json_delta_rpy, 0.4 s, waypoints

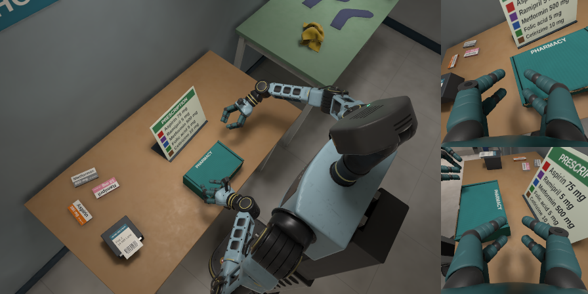R 498 -224 972, 22 79 -57, 96 -27 0, 23, tips 18 -20 131, 19 20 131, -19 20 131, -19 -20 131. L 370 68 956, 82 -3 -57, -24 -93 -29, 29, tips 19 22 131, 19 -22 131, -19 -22 131, -19 22 131. Base. Camera 164 454 2105, 22 -43 -88, -78 -62 11

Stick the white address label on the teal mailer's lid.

{"right": {"position": {"x": 0.0, "y": -0.2, "z": -0.6}, "thumb": {"thumb_x": 0.0, "thumb_y": -0.2, "thumb_z": 0.0}, "index": {"index_x": 0.0, "index_y": 0.1, "index_z": -0.3}, "middle": {"middle_x": 0.0, "middle_y": 0.2, "middle_z": -0.4}, "ring": {"ring_x": 0.0, "ring_y": -0.3, "ring_z": 0.1}}, "left": {"position": {"x": 1.7, "y": 152.3, "z": -13.9}, "rotation": {"roll": 24.7, "pitch": -2.0, "yaw": -18.0}, "index": {"index_x": 0.0, "index_y": -0.2, "index_z": 0.1}, "middle": {"middle_x": 0.0, "middle_y": -0.1, "middle_z": 0.0}, "ring": {"ring_x": 0.0, "ring_y": -0.1, "ring_z": 0.0}}}
